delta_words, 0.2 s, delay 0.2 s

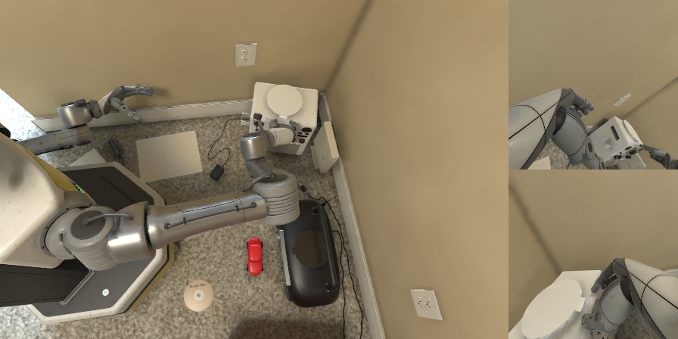R 178 1062 577, 8 64 76, 99 1 -11, 26, tips 14 21 134, 17 81 136, 7 47 80, -11 43 71. L -331 1012 607, 97 19 -18, -17 -9 -98, 104, tips 9 10 133, 25 -112 135, 7 -113 135, -11 -113 131. Camera 1394, 6 94 34, 100 -6 0

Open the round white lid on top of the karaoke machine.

R right 3 down 15 away 23 tipaway 0 close 1t500500500m500500500r500500500 L right 0
